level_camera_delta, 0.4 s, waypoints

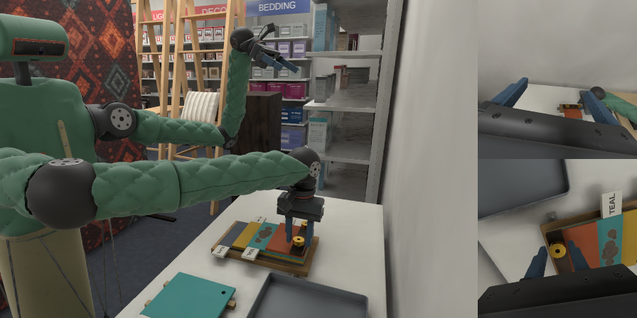R 152 448 714, 0 100 0, -91 0 42, 41. L 159 18 1066, 70 47 -54, -56 -9 -82, 110. Camera 530, 0 30 95, 100 1 0

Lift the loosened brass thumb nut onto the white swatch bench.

R500500500500512500500 L500500500500500500500
